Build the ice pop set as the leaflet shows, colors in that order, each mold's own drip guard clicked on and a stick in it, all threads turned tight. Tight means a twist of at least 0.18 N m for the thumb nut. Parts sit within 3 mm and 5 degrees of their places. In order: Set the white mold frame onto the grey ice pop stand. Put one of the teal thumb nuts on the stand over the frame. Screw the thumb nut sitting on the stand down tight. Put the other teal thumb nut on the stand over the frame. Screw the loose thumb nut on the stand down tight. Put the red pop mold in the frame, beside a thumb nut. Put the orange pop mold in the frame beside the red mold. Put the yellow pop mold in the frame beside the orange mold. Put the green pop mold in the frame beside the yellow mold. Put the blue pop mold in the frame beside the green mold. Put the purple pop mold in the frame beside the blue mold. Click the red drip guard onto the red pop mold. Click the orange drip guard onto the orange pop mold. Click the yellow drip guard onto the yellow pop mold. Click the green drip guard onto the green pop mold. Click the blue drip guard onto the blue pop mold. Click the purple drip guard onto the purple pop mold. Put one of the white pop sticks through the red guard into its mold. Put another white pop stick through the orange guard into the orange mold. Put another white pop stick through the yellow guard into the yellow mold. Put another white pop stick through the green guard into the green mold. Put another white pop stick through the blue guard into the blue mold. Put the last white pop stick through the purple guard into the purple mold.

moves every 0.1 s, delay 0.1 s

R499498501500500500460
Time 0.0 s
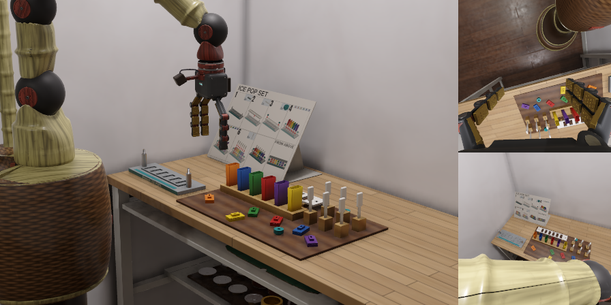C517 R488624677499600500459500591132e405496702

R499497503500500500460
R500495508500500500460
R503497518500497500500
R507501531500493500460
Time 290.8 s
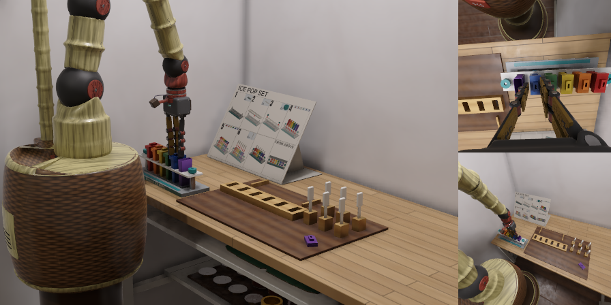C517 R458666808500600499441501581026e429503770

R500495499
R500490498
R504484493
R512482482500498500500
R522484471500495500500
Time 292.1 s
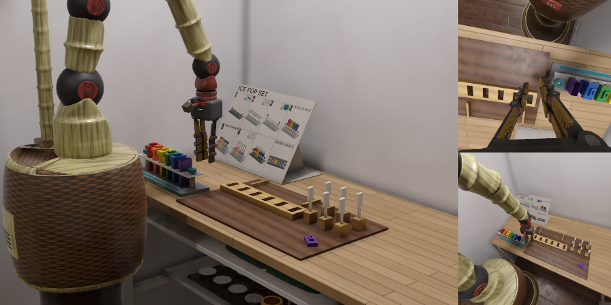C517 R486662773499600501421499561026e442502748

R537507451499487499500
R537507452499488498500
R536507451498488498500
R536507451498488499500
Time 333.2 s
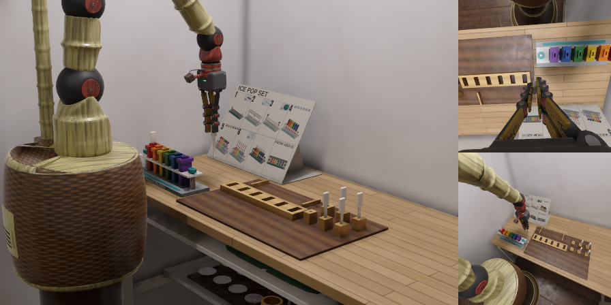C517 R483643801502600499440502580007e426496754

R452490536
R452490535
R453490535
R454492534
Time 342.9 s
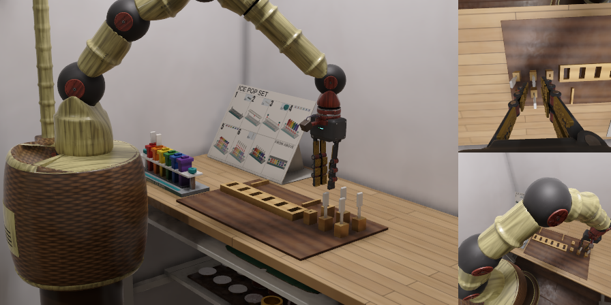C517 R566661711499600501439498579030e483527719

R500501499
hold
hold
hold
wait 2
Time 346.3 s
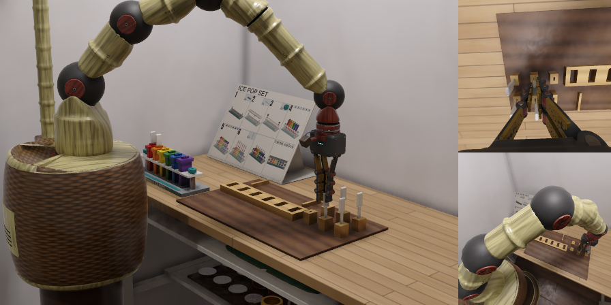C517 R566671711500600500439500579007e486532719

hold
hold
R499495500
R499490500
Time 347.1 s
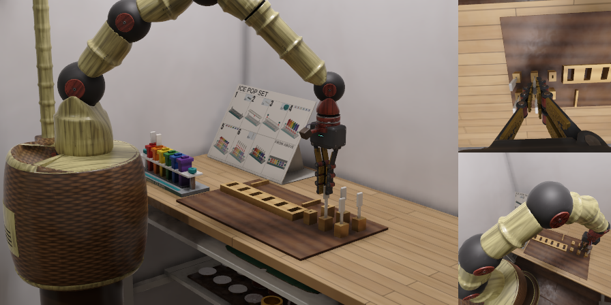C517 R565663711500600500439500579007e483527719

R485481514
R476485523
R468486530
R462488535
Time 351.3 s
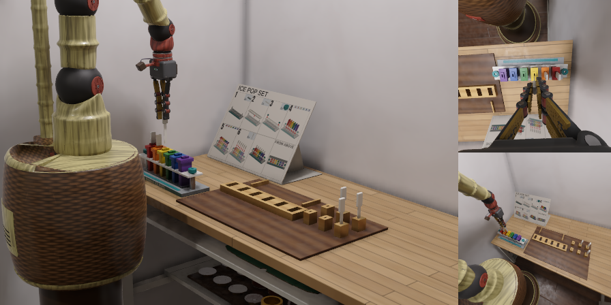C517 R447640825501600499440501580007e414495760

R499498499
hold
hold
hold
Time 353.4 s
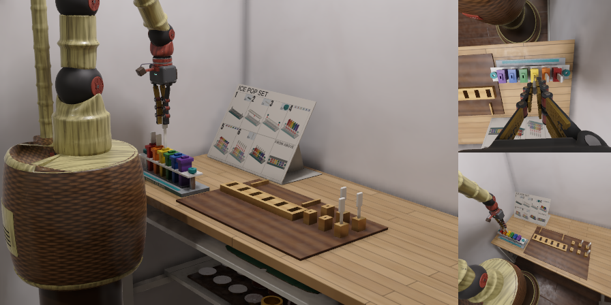C517 R447643825501600499440501580007e415496762

R500488499
R500491498
R500495499
hold
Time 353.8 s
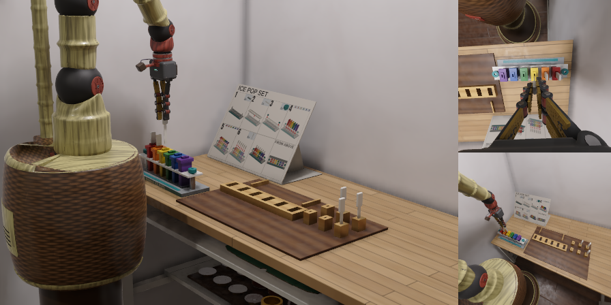C517 R447640825501600499440501580007e414495760

hold
hold
hold
hold
hold
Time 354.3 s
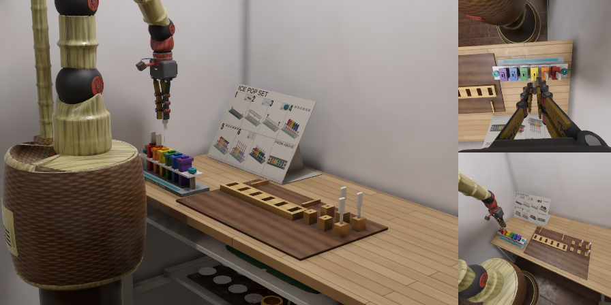C517 R447640825501600499440501580007e414495760

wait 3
R499503498
R498507497
R498508497
R499505498
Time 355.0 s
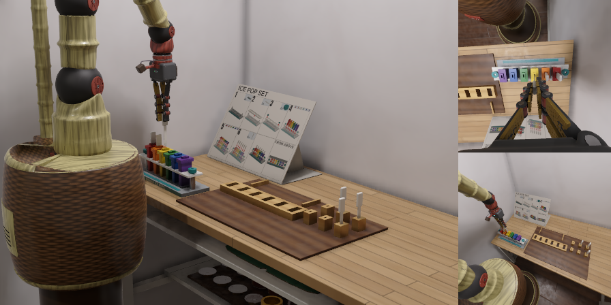C517 R447642825501600499440502580007e414496761

R500505499
R500506499
hold
hold
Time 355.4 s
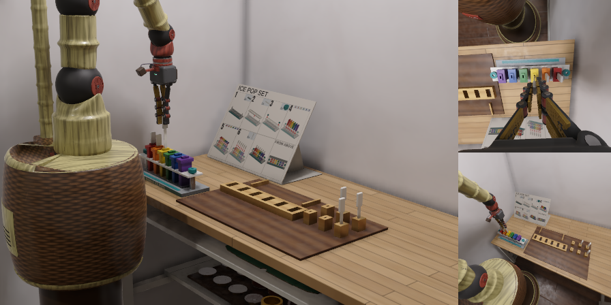C517 R447644825501600499440502580007e415496763

R499499498
R500496499
R500491499
R500486499
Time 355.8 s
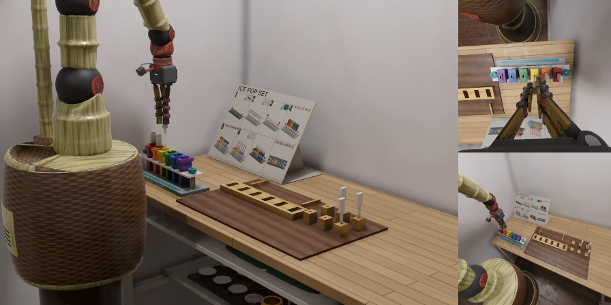C517 R447643825501600499440501580007e415496762

R500487499
R500492499
R500496499
hold
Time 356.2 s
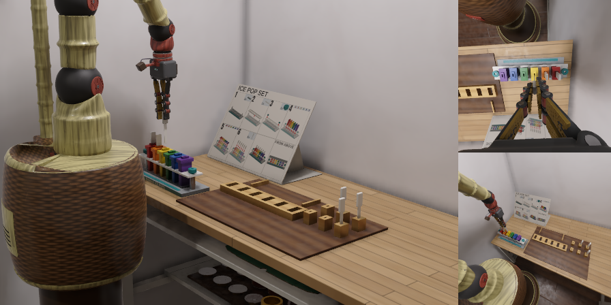C517 R447640825501600499440501580007e414495760

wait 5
R500498499
hold
hold
R499503498
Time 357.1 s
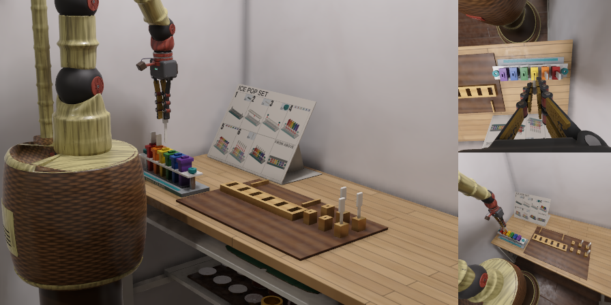C517 R447640825501600499440501580007e414495760

R498507497
R498508497
R499506498
R499505498
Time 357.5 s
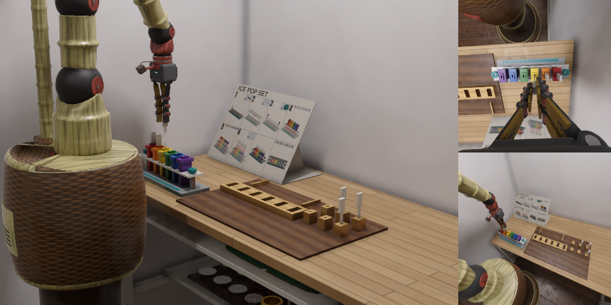C517 R447643825501600499440502580007e415496762

R499506498
hold
R499502498
hold
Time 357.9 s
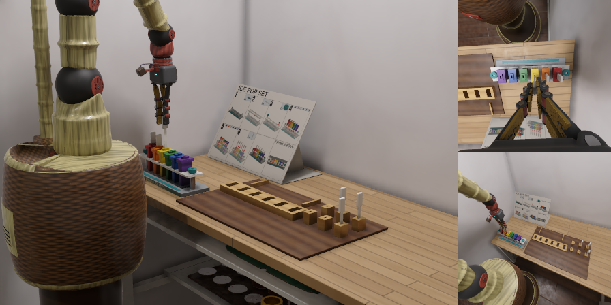C517 R447644825501600499440501580007e415496763

hold
R500499498
R500496499
R500491499
R500486499
R500487499
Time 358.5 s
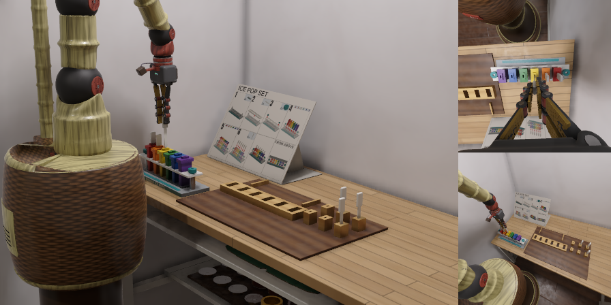C517 R447642825501600499440501580007e414496761

R500492499
R500496499
hold
hold
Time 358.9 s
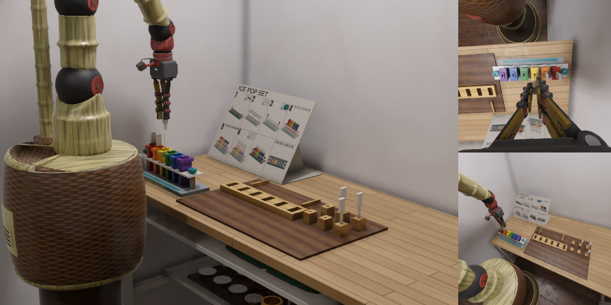C517 R447640825501600499440501580007e414495760

hold
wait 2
R500498499
hold
hold
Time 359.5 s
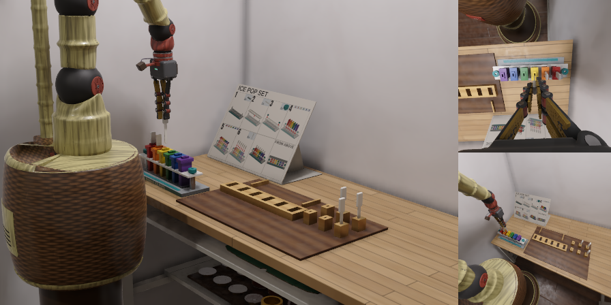C517 R447640825501600499440501580007e414495760

R498503498
R497508498
R497509498
R499506499
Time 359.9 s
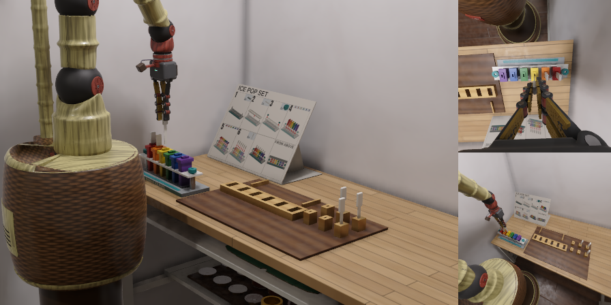C517 R447642825501600499440502580007e415496762

R500505499
R500505498
R499503498
hold
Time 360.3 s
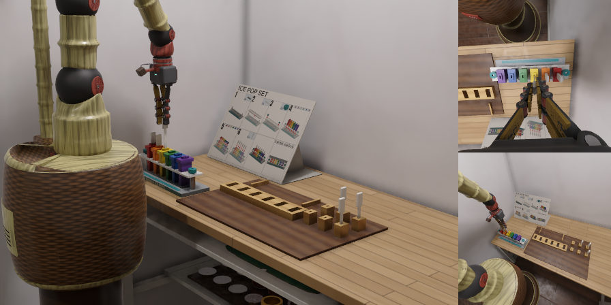C517 R447645825501600499440501580007e415497763

hold
hold
R500504499
R500510499501501500500
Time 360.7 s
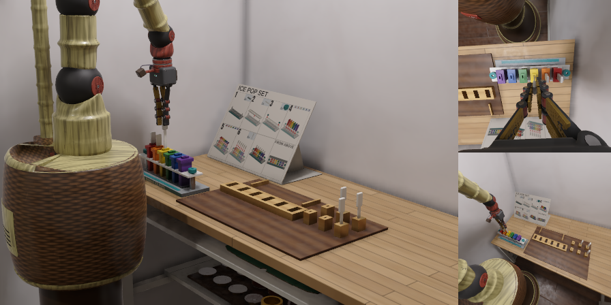C517 R447645825501600499440501580007e416497763

R500520499
R500525499
R500527498
R500523498
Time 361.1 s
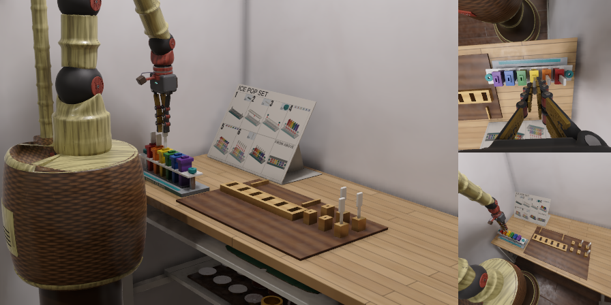C517 R447654825500600499441501581007e419501770

R500516498
R500509498
R499503499
hold
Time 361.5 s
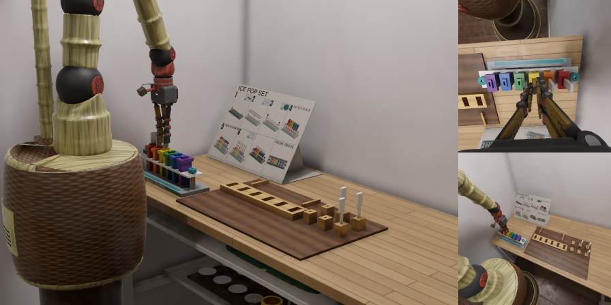C517 R447661825501600499441501581007e421504773

hold
hold
R500499498500500501515
hold
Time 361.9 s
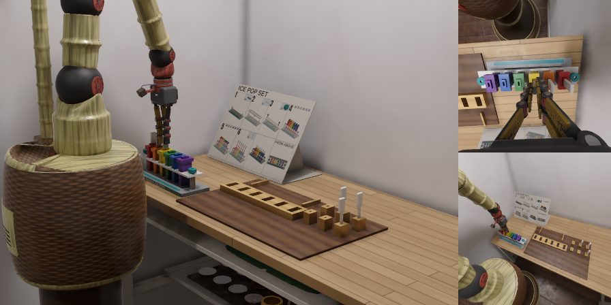C517 R447661825500600499441501581007e421504773

hold
hold
hold
hold
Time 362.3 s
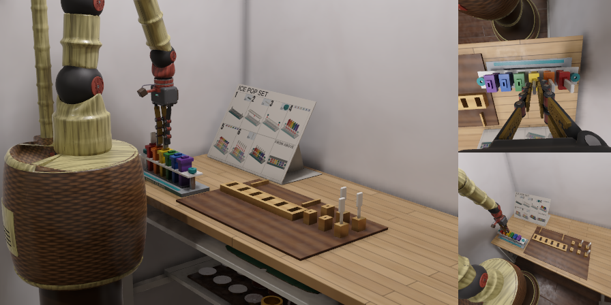C517 R447661825500600499441500581021e421504773

hold
R500498499
R500495499
R500490499
R500482498500500499508
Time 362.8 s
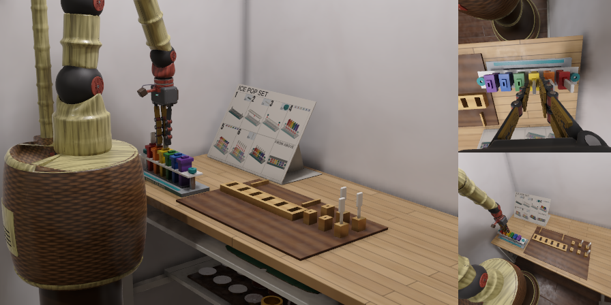C517 R447660825500600499441500581022e421503772

R502474496
R510472490500500500500
R523477480
R534485472
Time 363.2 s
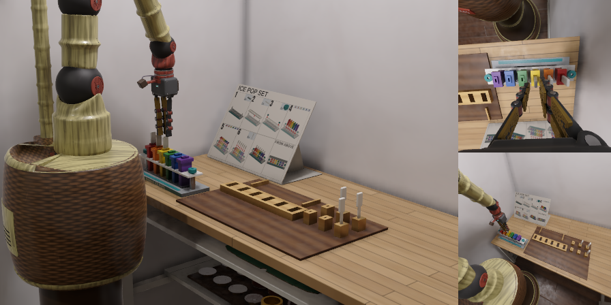C517 R450651823500600500441500581026e419498764

R541492467
R544497465
R545501463
R546502463
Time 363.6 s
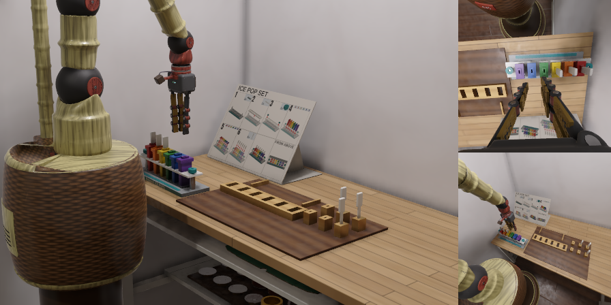C517 R467648810499600500441499581030e425498758

R546503463
R547503462
R546503462499499498500
R547503462
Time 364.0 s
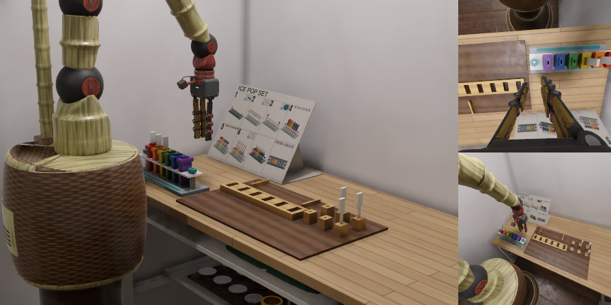C517 R485650795499600500441499581030e434500754

R546503462
R547503462
R546503462
R546503463
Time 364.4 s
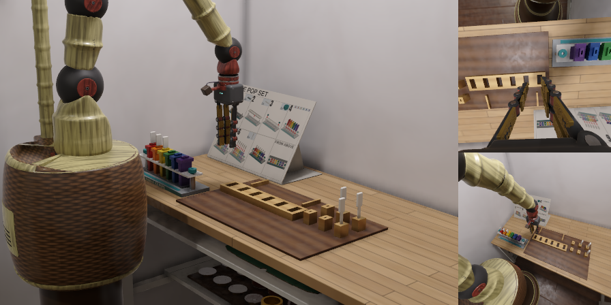C517 R504652780499600500440499580030e444503749

R547503463
R547503463500499499500
R547503462
R547503462
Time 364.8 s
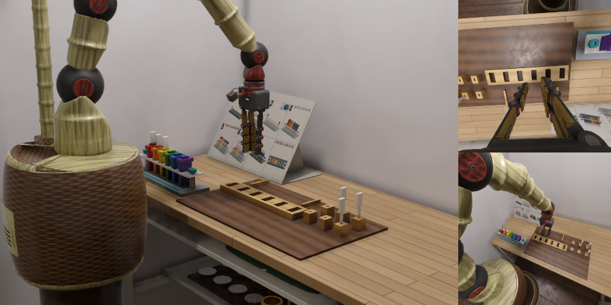C517 R523653765499600501440499580030e456508744

R546503463
R546502463
R546502463
R546503463
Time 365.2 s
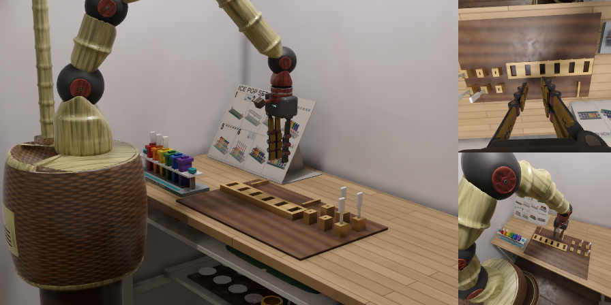C517 R542655750499600501440499580030e467514737

R546503464
R545503465499499499500
R544503465
R541504467
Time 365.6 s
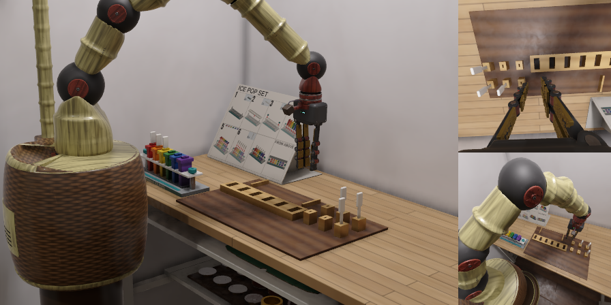C517 R561656736499600501439499579030e479524730

R537505471
R531506476
R524506481
R516505487
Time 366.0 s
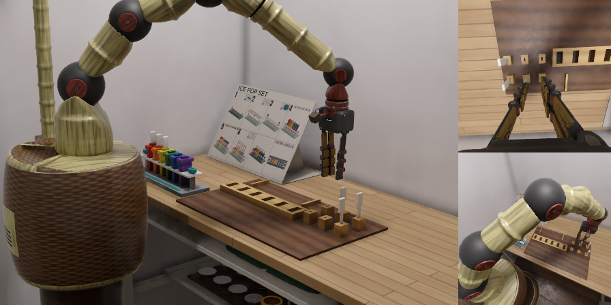C517 R576659724499600501439499579030e488534725

R508505493
R503503497
R501501500
hold
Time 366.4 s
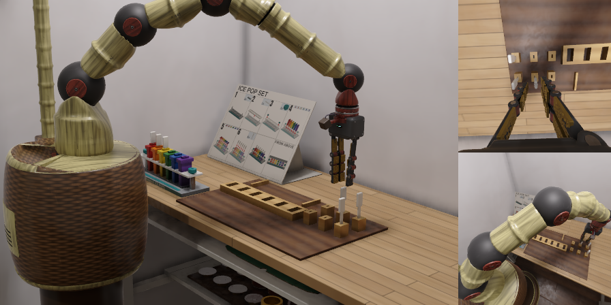C517 R579662721499600501439499579030e490536724

hold
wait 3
R498498501
R497498502
hold
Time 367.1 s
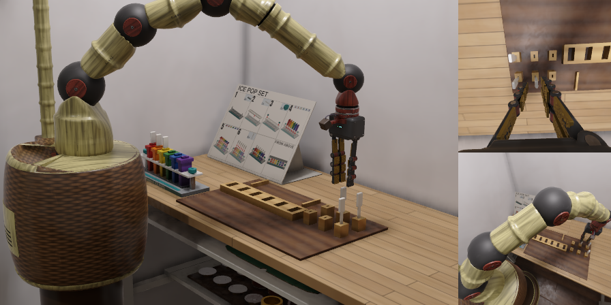C517 R580662721500600500439500579030e489536724

hold
hold
hold
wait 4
R499503501500500500496
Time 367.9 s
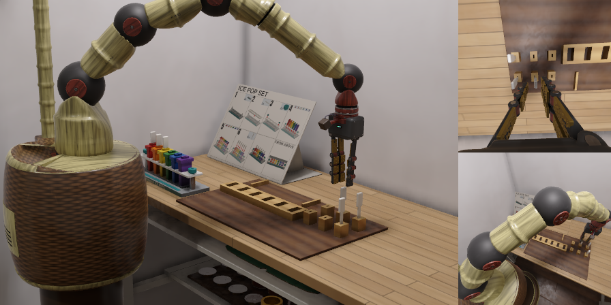C517 R579662721500600500439500579030e489536724

R499509502
R499516502
R500518502
R499515501
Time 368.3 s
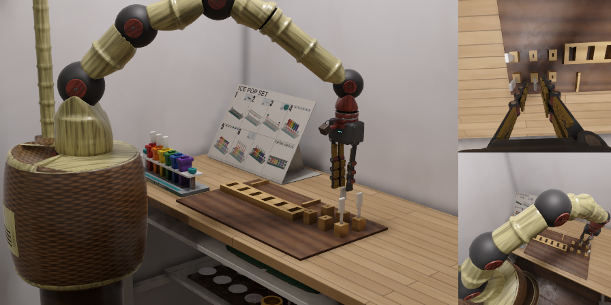C517 R580668722499600500439499579026e492540725

R498509500
R498503500
hold
hold
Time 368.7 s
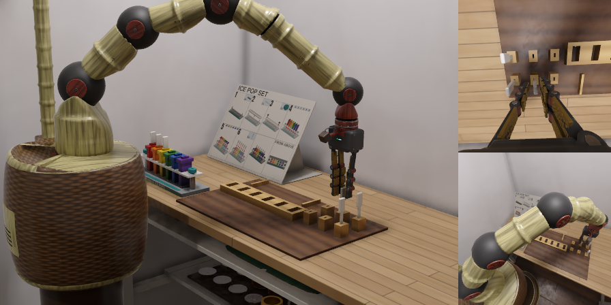C517 R580671722500600501439499579026e492541725

R499498501500500499474
hold
hold
hold
hold
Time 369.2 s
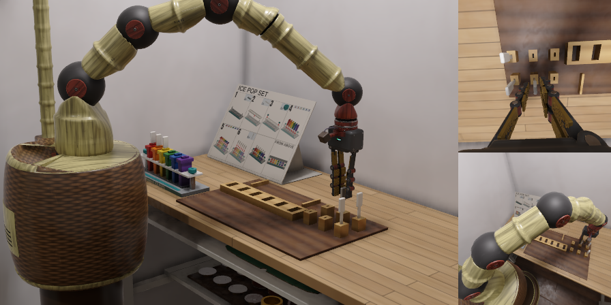C517 R580671722500600501439500579019e492541725

hold
hold
hold
R498498500
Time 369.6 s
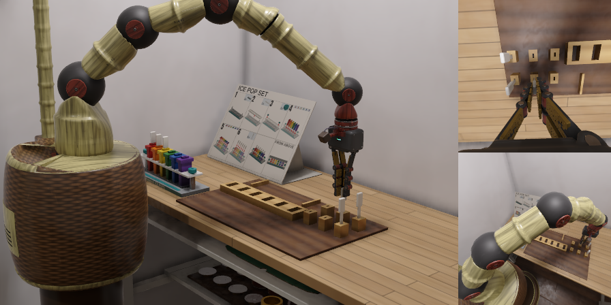C517 R580671722500600501439500579007e492541725

hold
R498497500
R499492500
R499486500
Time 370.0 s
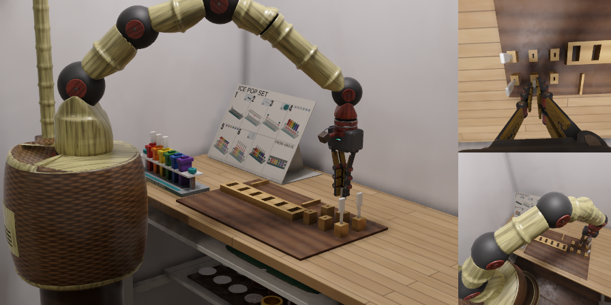C517 R580671722500600501439500579007e492541725

R499478500
R497474501
R493475505
R486479510
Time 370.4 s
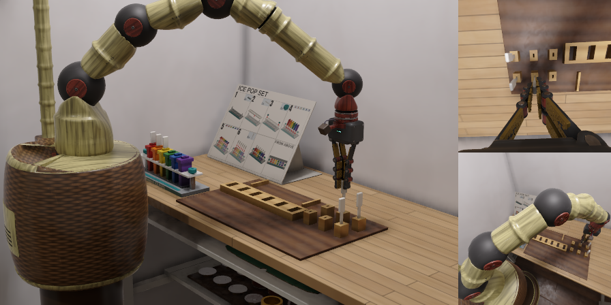C517 R579663722501600501439500579007e489535725

R475483518
R466485525
R459487531
R456488533
